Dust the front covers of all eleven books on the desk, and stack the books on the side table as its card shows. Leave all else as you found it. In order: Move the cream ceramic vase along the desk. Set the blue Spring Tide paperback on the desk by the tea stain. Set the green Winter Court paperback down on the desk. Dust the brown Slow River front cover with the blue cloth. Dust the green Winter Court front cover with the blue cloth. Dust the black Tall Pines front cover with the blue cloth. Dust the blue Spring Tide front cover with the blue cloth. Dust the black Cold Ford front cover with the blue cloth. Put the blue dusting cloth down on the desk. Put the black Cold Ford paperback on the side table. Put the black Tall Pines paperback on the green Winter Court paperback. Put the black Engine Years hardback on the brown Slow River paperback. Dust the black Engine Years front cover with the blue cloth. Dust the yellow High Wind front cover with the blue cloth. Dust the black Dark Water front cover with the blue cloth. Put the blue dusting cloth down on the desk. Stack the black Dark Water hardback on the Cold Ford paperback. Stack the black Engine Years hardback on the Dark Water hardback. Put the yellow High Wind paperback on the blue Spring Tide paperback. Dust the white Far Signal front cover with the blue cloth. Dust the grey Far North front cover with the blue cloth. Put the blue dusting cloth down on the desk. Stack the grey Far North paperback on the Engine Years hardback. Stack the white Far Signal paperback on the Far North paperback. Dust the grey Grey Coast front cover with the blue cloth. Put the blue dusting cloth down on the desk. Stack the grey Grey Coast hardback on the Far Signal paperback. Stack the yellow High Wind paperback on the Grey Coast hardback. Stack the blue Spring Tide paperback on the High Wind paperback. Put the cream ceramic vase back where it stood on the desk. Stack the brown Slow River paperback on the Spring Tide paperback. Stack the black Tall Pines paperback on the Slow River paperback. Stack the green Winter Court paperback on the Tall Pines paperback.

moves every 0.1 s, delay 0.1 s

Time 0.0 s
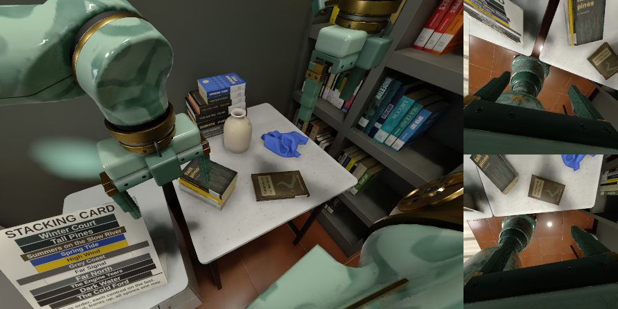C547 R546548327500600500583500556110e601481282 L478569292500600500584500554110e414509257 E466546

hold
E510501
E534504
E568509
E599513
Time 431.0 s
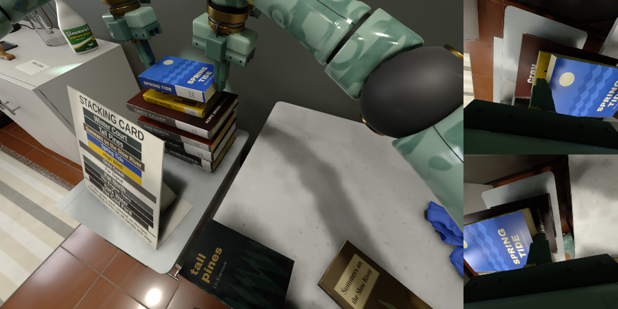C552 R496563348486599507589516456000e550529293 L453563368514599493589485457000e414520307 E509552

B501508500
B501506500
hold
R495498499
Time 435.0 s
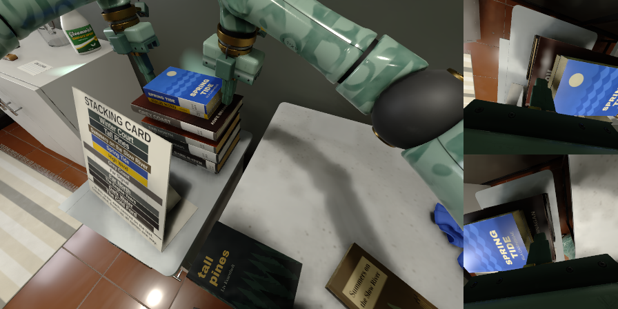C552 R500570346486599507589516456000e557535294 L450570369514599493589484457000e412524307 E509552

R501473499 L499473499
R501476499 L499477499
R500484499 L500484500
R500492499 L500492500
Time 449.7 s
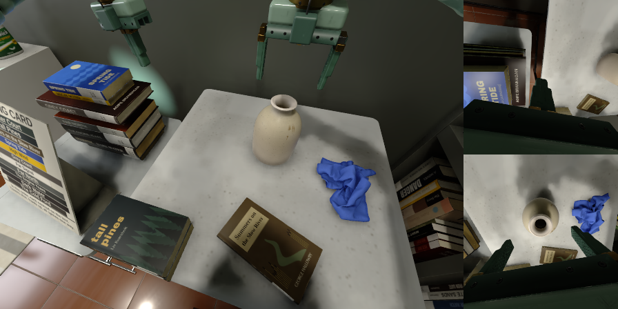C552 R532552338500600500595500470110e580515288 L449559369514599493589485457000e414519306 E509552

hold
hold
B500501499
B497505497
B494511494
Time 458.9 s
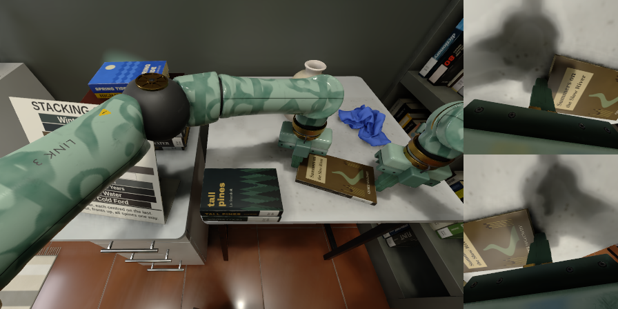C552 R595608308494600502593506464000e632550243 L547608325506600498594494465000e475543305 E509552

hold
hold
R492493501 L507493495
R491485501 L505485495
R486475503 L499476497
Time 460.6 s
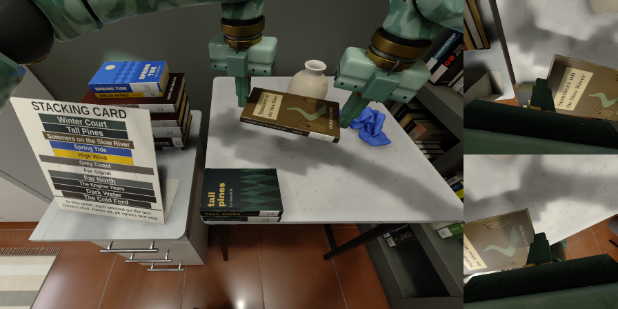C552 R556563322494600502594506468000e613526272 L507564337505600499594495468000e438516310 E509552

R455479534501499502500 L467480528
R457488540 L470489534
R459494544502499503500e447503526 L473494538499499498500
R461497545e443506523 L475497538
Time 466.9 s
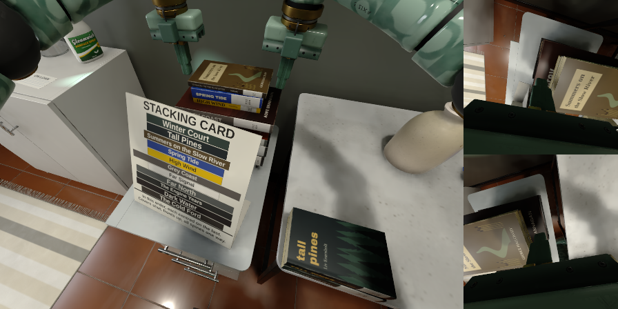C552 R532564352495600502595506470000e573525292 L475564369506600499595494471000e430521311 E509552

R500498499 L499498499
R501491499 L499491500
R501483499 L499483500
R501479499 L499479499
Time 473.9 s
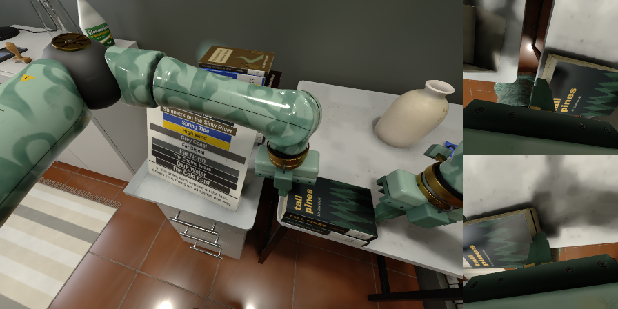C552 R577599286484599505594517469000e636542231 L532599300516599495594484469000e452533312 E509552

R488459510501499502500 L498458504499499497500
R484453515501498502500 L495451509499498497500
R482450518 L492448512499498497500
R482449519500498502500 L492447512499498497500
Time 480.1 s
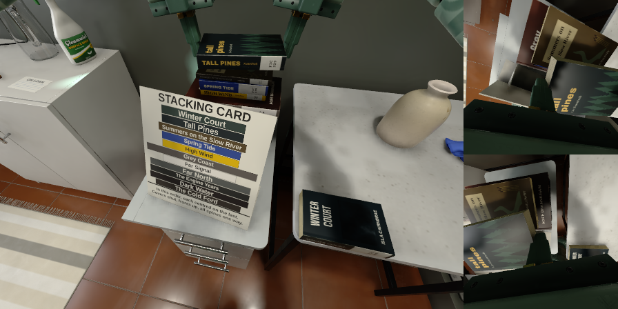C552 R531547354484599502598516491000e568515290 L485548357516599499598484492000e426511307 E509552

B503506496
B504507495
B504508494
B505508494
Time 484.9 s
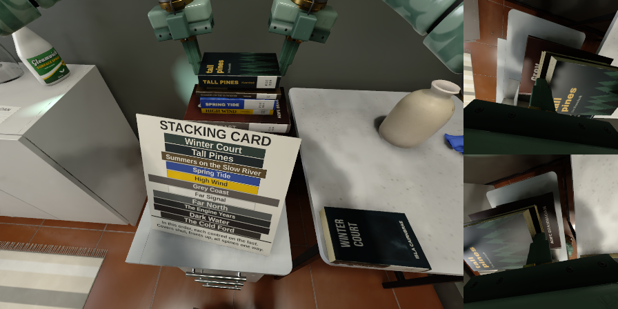C552 R531557354484599501598516492000e572521291 L484558356516599499598484493000e422516308 E509552

hold
L507498497
R492500497 L507500497
R491502497 L507501497
R492503498 L507502497
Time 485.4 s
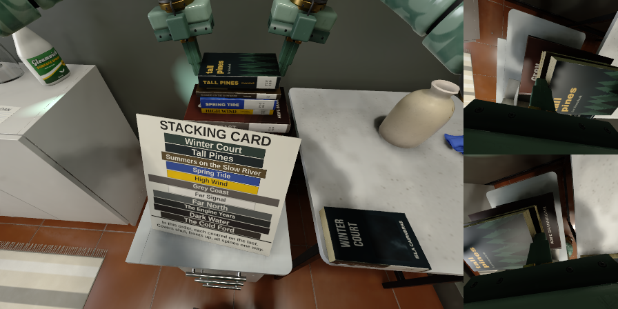C552 R531557354484599502598516492000e572522291 L484558356516599499598484493000e422516308 E509552

R492503498 L507503497
R492504498 L507503497
R492504498 L507502497
R492503498 L507503497
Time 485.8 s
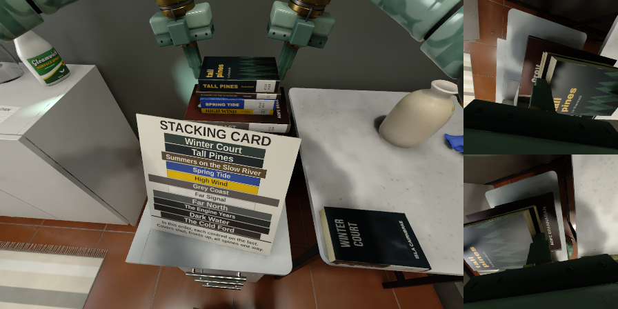C552 R531559354484599502598516492000e573523291 L484560357516599499598484493000e422517308 E509552

R500499499500500500500 L500499499500500500500
hold
hold
hold
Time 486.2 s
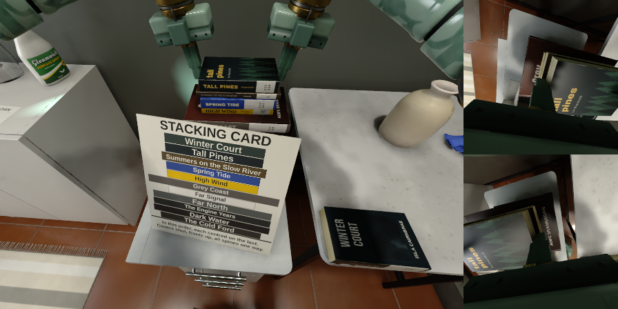C552 R531559354485599502598515492000e573523291 L484560357515599499599485493000e422517308 E509552

hold
hold
R502499499 L498499499
R506499499 L494499499
R510499499 L490499500
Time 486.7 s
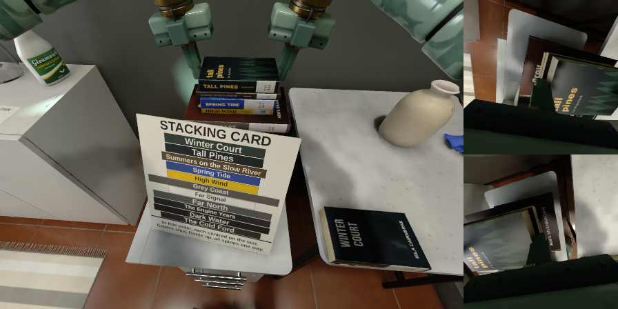C552 R531559354484599502598516492000e573523291 L483560357516599499598484493000e422517308 E509552

R510499499 L489499500
R507499499 L493499499
hold
hold
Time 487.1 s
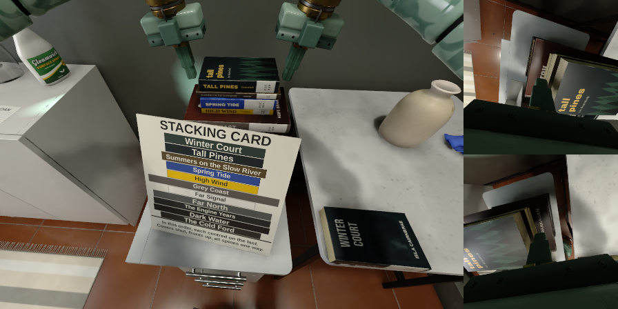C552 R535559354484599502598516492000e576523291 L480560357516599499598484493000e419518307 E509552

hold
R500493499 L500493500
R501485499 L499485499
R501475498 L499475497
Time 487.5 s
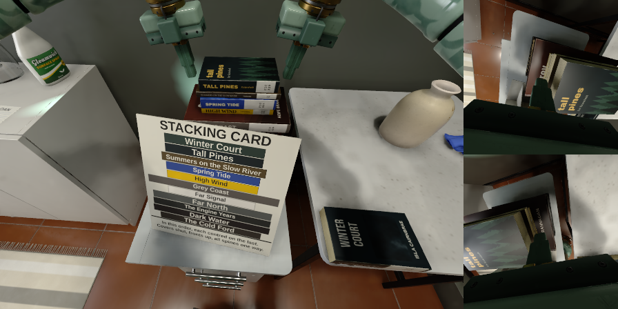C552 R535558354484599502598516492000e576523291 L480558357516599499598484493000e419517307 E509552

R500470494 L498470494
R498473483 L497473484
R496480472 L496480472
R495486463 L494485463
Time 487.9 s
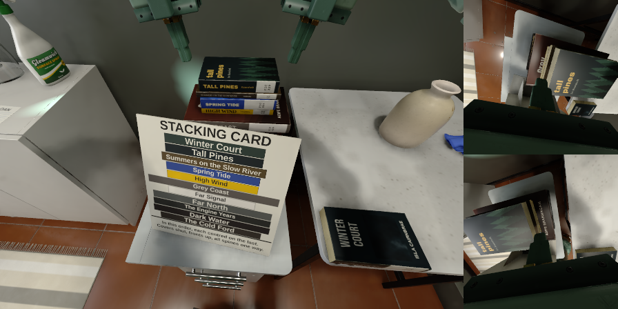C552 R534546348484599502598516492000e579515288 L478547351516599500598484493000e416510304 E509552

R494489459499500500500 L494488460
R496493466 L495491468
R498495478 L497495479
R499498490 L499498490
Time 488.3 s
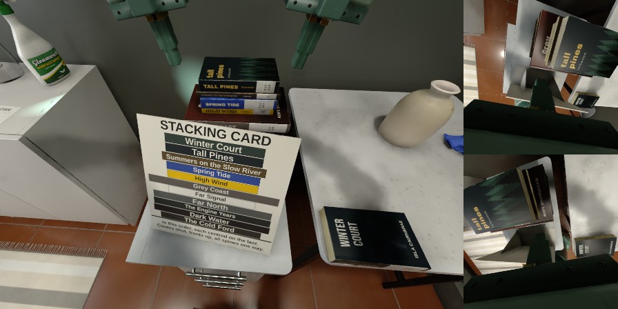C552 R532542335484599503598516492000e588512284 L476543338516599500598484493000e408507300 E509552

hold
hold
hold
R500497498 L500497498
R500490498e499484494 L500490498e500489496
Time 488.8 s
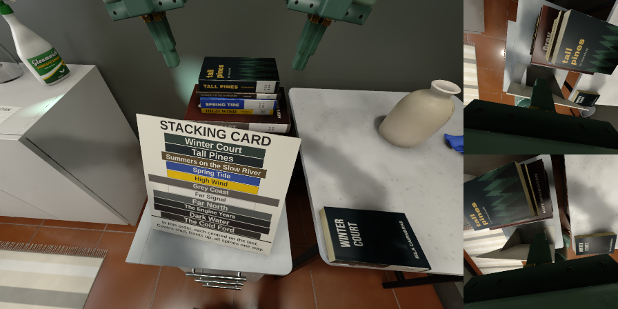C552 R532542334484599502598516492000e588512284 L476543337516599499598484493000e408507299 E509552

R500482498e496472490 L500481497e502479492
R499473497501500500500e494467488 L500474496501500500500e503475491
R500474497e493471490 L499475498e504476492
R500478500e494476492 L499478501e503478493
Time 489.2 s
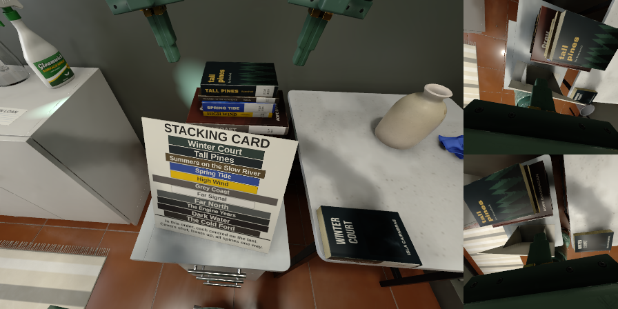C552 R532540337484599502598516492000e587505283 L477541340516599500598484493000e409503299 E509552

R500479500e493477493 L500479500e504478494
R500478500e492476493 L500478499e504477494
R500477499e492476493 L500477499e504477494
R500477500e492477494 L500477500e505477494
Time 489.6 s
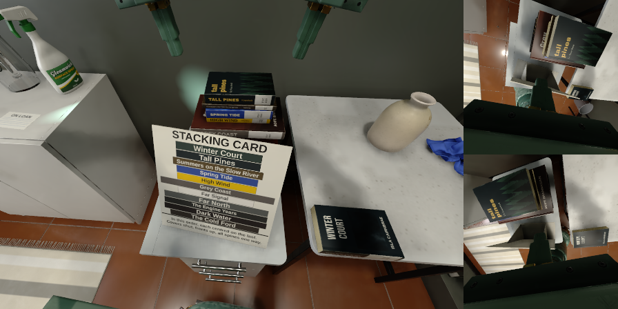C552 R533540341484599502598516492000e585506285 L477541344516599500598484493000e412504302 E509552

R501480501e492480495 L500480501e505479495
R500487501e494485497 L500487501500500500500e504484497
R500495501e496493499 L500495501e502491499
R500499501500500500500 Le500498500
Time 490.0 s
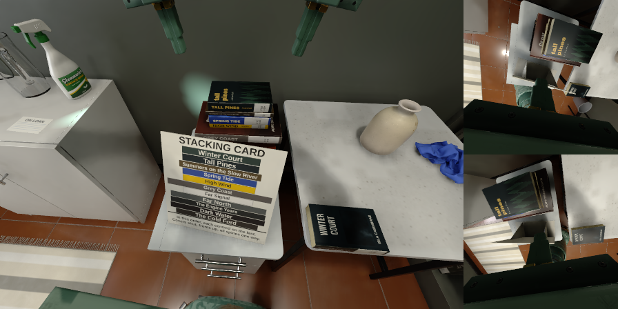C552 R534542346484599502598516492000e582508288 L478543349516599499598484493000e414505304 E509552

hold
L500499500500500500500
hold
R501498498
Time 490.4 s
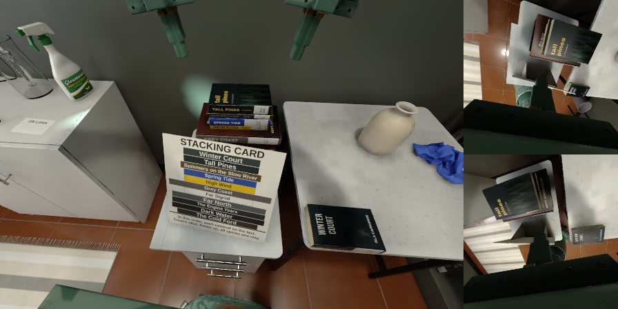C552 R534544347484599501598516492000e582509288 L478545350516599499598484493000e414507305 E509552

R506499494 L506498494
R513499489501500500500 L513499489501500499500
R524499479503500500500 L526499479503500499500
R534499469504500501500 L536499470504500499500
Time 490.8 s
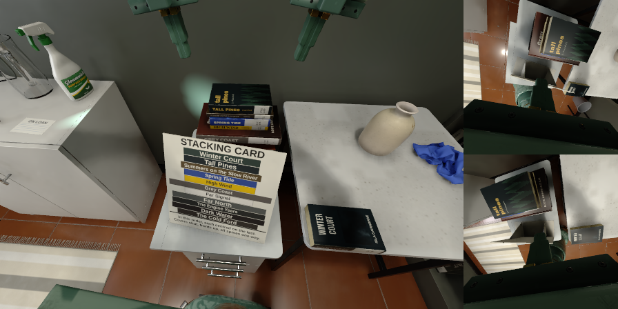C552 R538544344484599503598516492000e591509285 L482544347517599500598483493000e415506305 E509552

R541499464504500501500 L543498464504501499500
R543499463503500501500 L544498463504501499500
R541499463503499501500 L544499464504500499500
R541499463503499500500 L544499464503500498500
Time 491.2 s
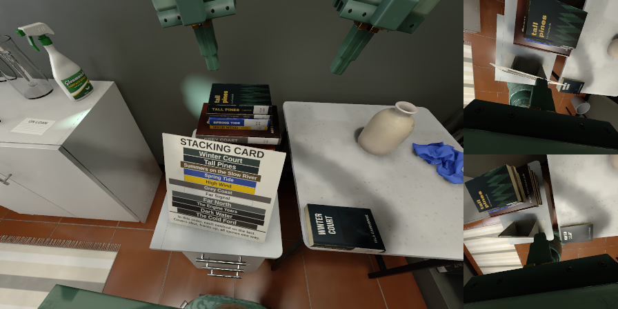C552 R552544331483598509598518493000e607510275 L497544334518598506598483491000e420502305 E509552

R542499463503500500500 L545498464503501498500
R543499463503500500500 L545499464504501499500
R543499463503500501500 L545499464504501499500
R543499463503500501500 L544499464504501498500
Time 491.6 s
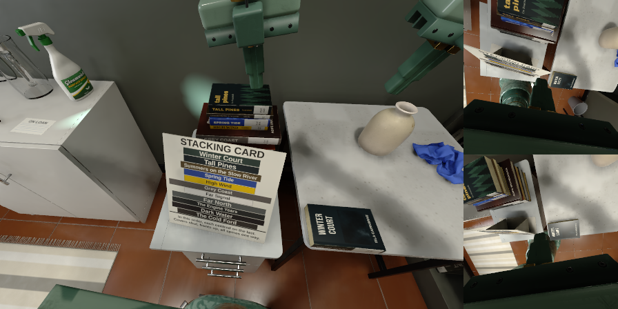C552 R570544316483597515598518494000e624514257 L515544319519598511598482490000e433496304 E509552

R542499464503500500500 L544498465504500498500
R542499464503500500500 L544499465504500498500
R542503464503500500500 L544503465504501498500
R541509465503500500500 L542509466504501499500
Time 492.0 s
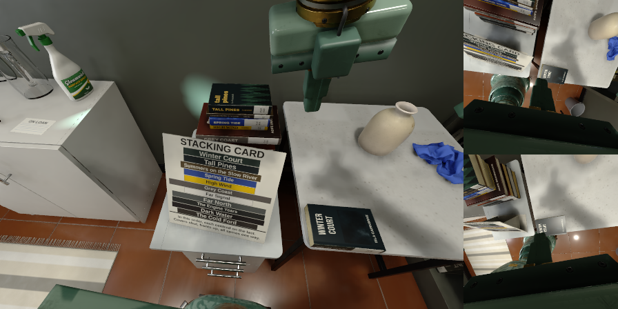C552 R587544301482596521598520495000e635521236 L534544304521596516597481488000e449490300 E509552

R533524472503499500500 L534524473504501499500
R523539480502499500500 L524539481
R512550490 L512551491501500499500
R504554497500500500500 L504555498
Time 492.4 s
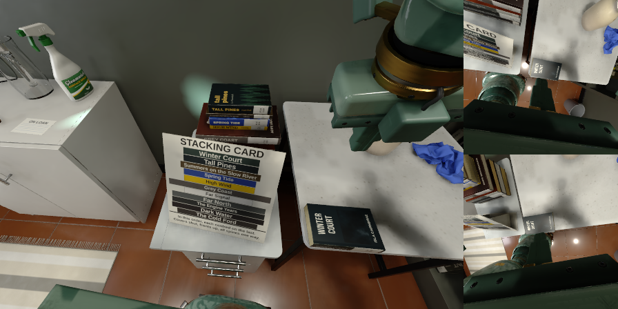C552 R601553289481595525598520497000e638532216 L548554293522595521597481486000e465491296 E509552

R500555499 L500557500
R499555499 L499557500
R500556499 L499557500
R500556500 L499557500
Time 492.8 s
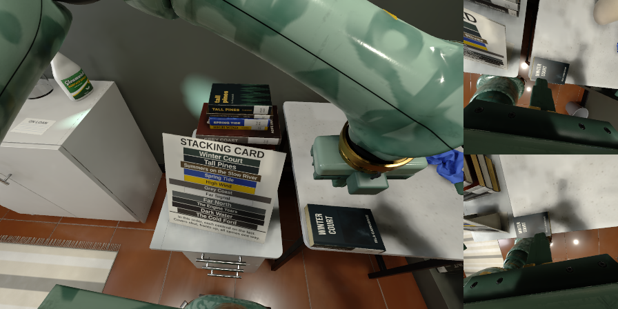C552 R602577288481595525598520496000e638537208 L549578292522595521597480487000e471501300 E509552

R499556500 L499557500e513534510
R499555500e500504501 L499556501e512537508
R500554500501500500500e501505506 L498556501e508543508
R500551499 L498553501e502552511
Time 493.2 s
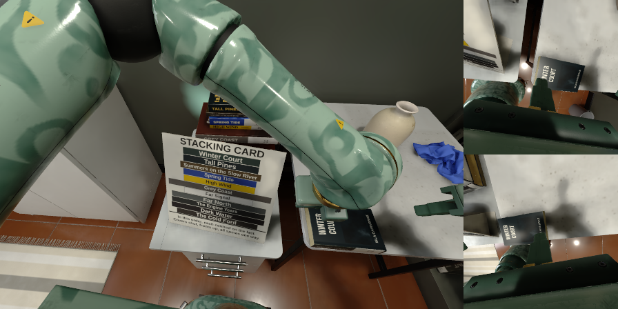C552 R602600288482595524598520496000e638538207 L549601291522595521597480486000e477514303 E509552

R500541500 L498542499e498552510
R500528500 L499528501e497535505
R500513500 L499514501e500516501
R500504499 Le500505500
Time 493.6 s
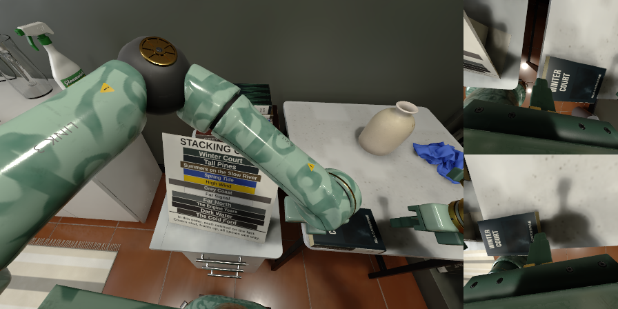C552 R602618288482595525598520496000e638540212 L549619291523595521597480486000e478533306 E509552

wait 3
L500500499
hold
hold
L499500500
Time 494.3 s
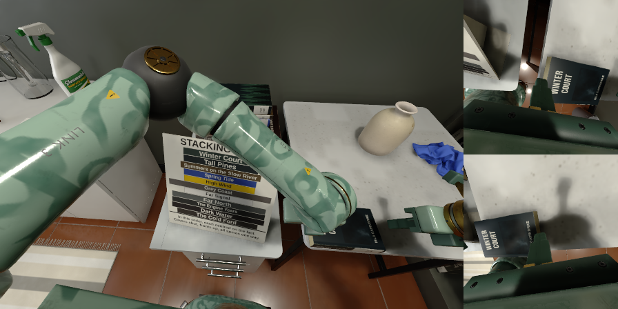C552 R602620288482595525598520496000e638540213 L549621292523595521597480486000e478535307 E509552

R500499500500500501500
hold
L500500499
R500503499 L500503500
R501509498500501500500 L501508500500501500500e498516501
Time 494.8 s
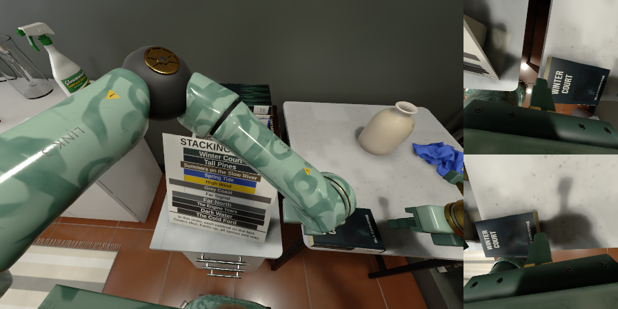C552 R602620288481595525598520496000e638540212 L549621292523595521597480487000e478535307 E509552

R502515498 L502515500e498525501
R502520498500501500500 L501520501500501500500e497527500
R501522498 L501522501e497529499
R500520499 L501520500e497528498
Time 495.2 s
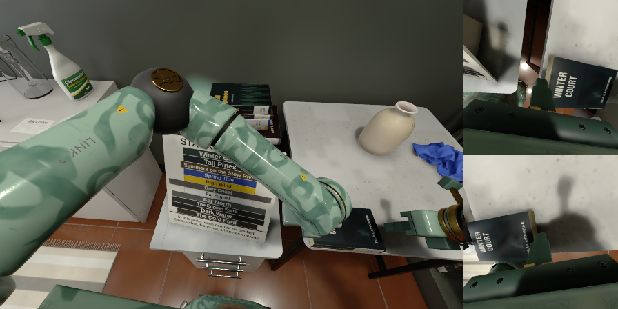C552 R603626287481595525598520495000e638541214 L550626292523595521597480485000e477543307 E509552

R496515500 L503516499
R493507500 L506507500
R490502500 L509502499
R490500500 L510500498e506507495
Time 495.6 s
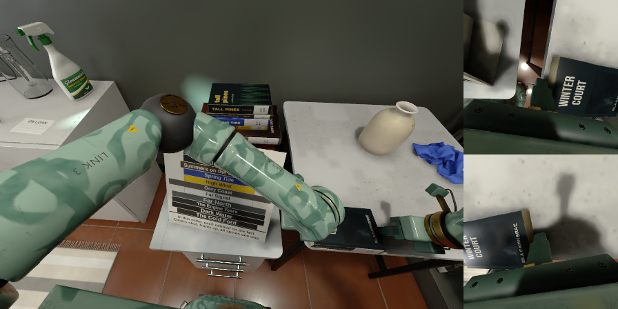C552 R602632287482595525598520495000e638542218 L551633292523595521597480485000e477551306 E509552

R492499500 L508500498e504508496
Le502506497
L506500498500501499500
hold
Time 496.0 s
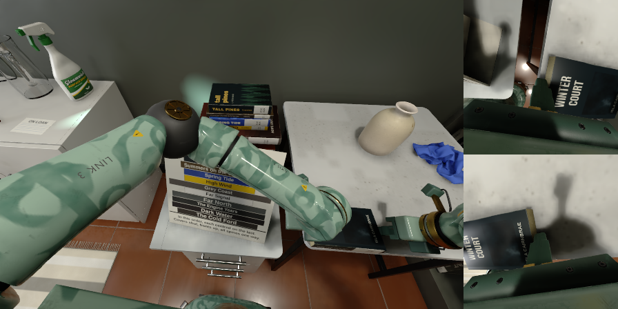C552 R601632288484595525598518494000e638542219 L553633292522595521597481486000e478553305 E509552

hold
R493492500 L506492498
R492483501 L505483499
R488468505 L502467503
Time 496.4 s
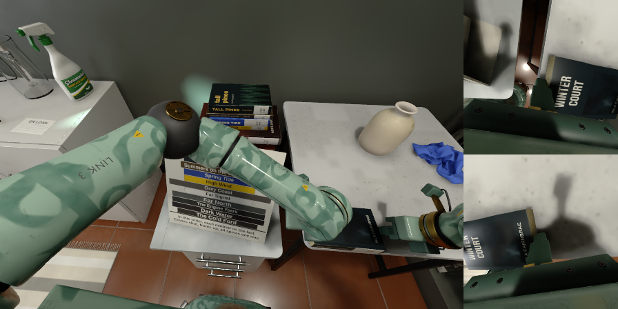C552 R601632287484595525598518494000e638542219 L553632292521595521597482485000e478553304 E509552

R484457510 L497455507
R480450514 L494448511
R478448517 L492446514
R477446518 L491444515
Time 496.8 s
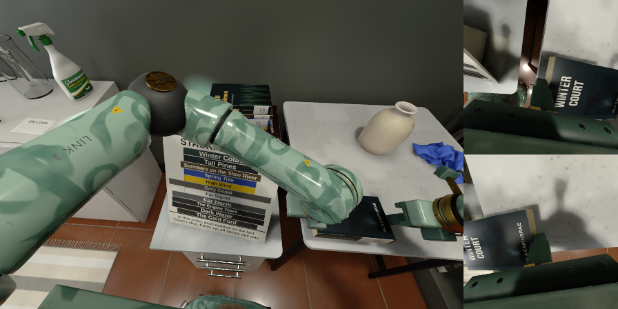C552 R598616291484596525598518494000e638540217 L550617295521595522597482485000e474542308 E509552

R477446517 L491444515499500497500
R477446517501499502500 L491445515
R477447517 L491445515
R477447517e496480527 L491444514
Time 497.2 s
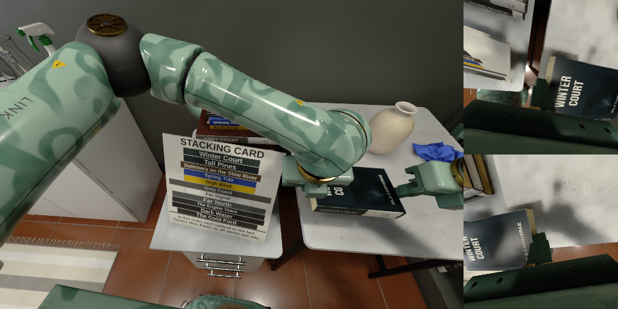C552 R591594298485596525598518494000e638536224 L544595303521595522597482486000e465527312 E509552

R477447517500498503500e495477527 L491444515
R477446518e492475528 L490445515e488485499
R475448519e489473529 L488447517e477478498
R470454525 L484453522
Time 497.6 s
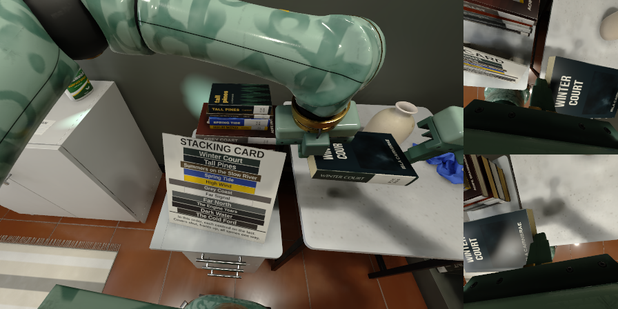C552 R585572306485596525598517494000e636527234 L538573310520595522598483486000e455515312 E509552

R465462530 L479461528
R459474536 L473474534
R456485540 L470485538
R454493542 L468493540499500497500
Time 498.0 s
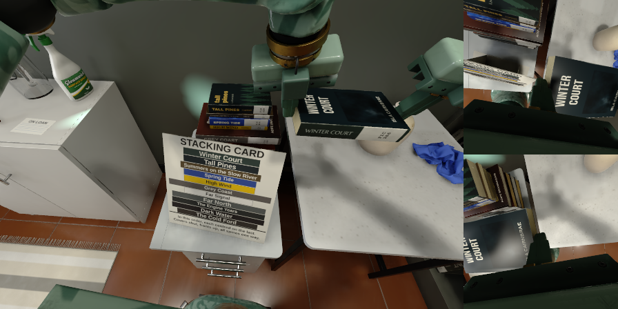C552 R574557319484596525598518494000e628516250 L527557322520595522597482486000e443508311 E509552

R454496542 L468497540
R453501542502498502500 L468502539
R453505542 L469505539
R454510541 L470510538
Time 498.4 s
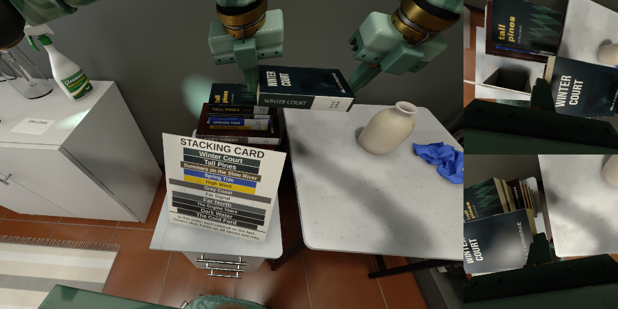C552 R559556336484596524598517495000e614511269 L512557340521595521597482487000e430513312 E509552

R454514540 L471514537500500497500
R455518539 L472519536
R456520538502498503500 L473522535
R459521534 L477523531
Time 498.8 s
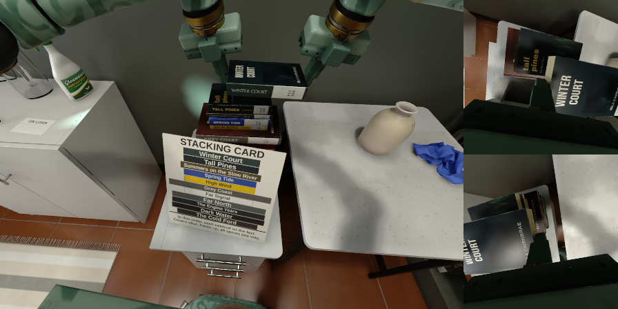C552 R544563354485596524598517495000e597515284 L497563357521595522598482487000e422522312 E509552

R464522528 L482523525
R473520516 L492521514
R482517507 L501518505
R488509501 L507509499500501498500
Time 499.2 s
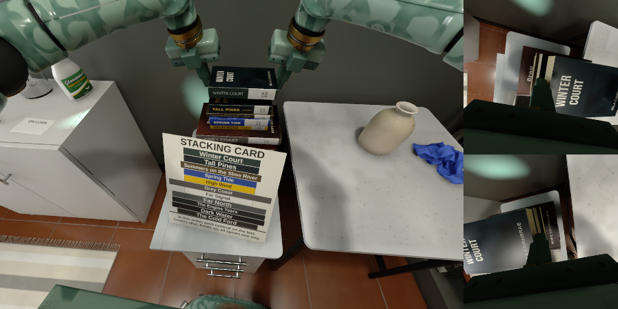C552 R533573366485596524598517495000e582522292 L487573369521595521598482488000e419530312 E509552

hold
R490498498
hold
hold
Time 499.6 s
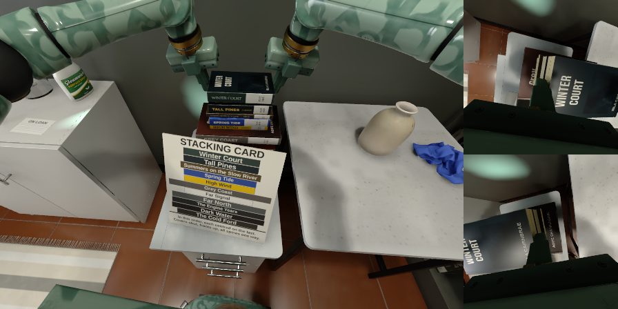C552 R533576367485596525598517495000e581524293 L486576370520596522598483488000e419531312 E509552

R491499498 L510498496
R491500498 L509500496
R490502498 L509502496
R490503498 L509503497
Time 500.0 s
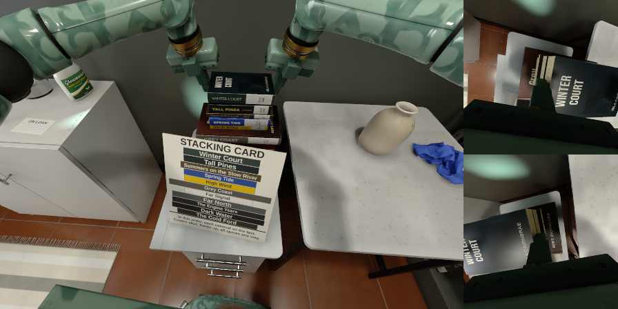C552 R533576367485596525598517495000e581524293 L486577370520596522598483488000e418531312 E509552

R490503498 L509503497
R490503498 L509503496
R500499499500500500500 L500498499500500500500
hold
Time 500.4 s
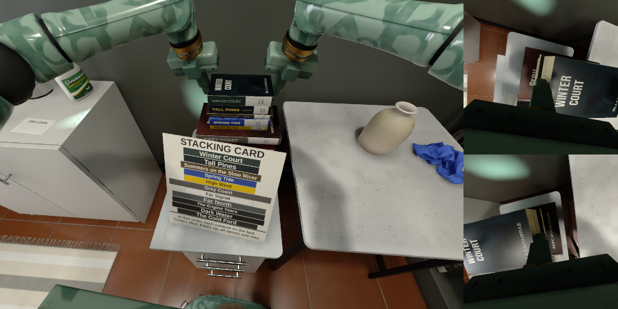C552 R533578367485595526598517495000e582525293 L486579370520595522598483488000e418533313 E509552

hold
hold
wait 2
R502499499 L498498499
R506499499 L494498499
